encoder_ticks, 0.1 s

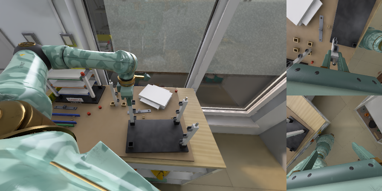R joints 136 68 -110 127 156 -120 98, 324 -297 411, 0 0 -100, 0 -100 0, 110. L joints 95 70 -98 127 119 -103 35, 352 301 247, 0 1 -100, -81 -58 -1, 20. Torso joints 451. Base. Head 34 45. Camera 100 46 641, 58 40 -71, 57 -82 0
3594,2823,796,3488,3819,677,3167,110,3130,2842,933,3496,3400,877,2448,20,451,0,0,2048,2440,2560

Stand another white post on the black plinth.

3594,2824,796,3488,3819,677,3167,110,3115,2843,930,3495,3379,891,2442,0,451,0,0,2048,2439,2560
